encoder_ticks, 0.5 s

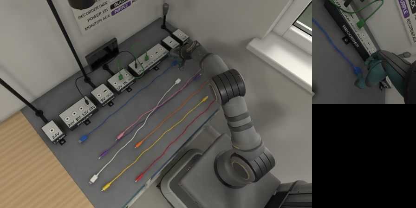R joints 10 48 -24 81 -118 -26 104, 594 -233 825, 0 -17 -99, 100 2 0, 18, tips 14 18 91, 14 60 92, 6 37 62. Torso joints 493. Base. Camera 213 326 1655, 29 -34 -90, -69 -72 5
2165,2598,1776,2972,709,1750,3228,18,14,18,91,14,60,92,6,37,62,493,0,0,2048

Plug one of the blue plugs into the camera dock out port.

2188,2629,1809,2968,746,1776,3178,18,14,18,91,13,60,92,6,37,62,493,0,0,2048
